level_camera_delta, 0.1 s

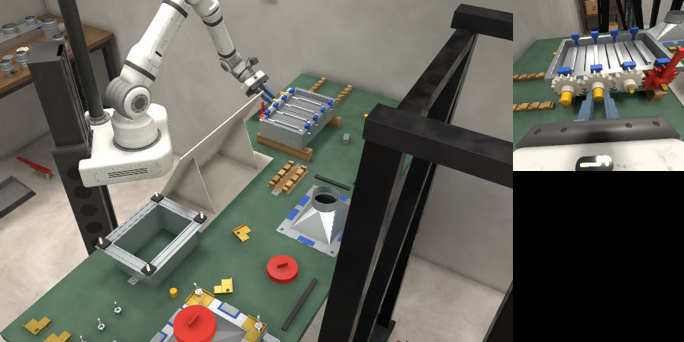R 55 962 1573, 73 50 -47, -54 0 -84, 18. Base. Camera 1051, -1 64 77, 100 1 0

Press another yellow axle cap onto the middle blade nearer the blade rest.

R497500502500500500483 B500500500
